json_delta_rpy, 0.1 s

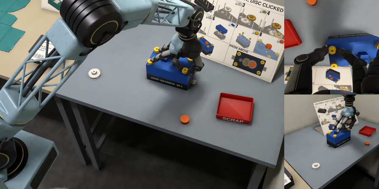R 680 -384 120, 0 0 -100, 15 99 0, 20, tips 0 -21 176, 30 126 156, 0 22 177, -30 126 156. Base. Camera -259 -683 1291, 52 28 -80, 39 -92 -6

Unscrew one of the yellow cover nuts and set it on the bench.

{"arm": {"position": {"x": -0.6, "y": -0.7, "z": 0.9}, "rotation": {"roll": 0.1, "pitch": -0.1, "yaw": 10.3}, "grip": 0.03}}
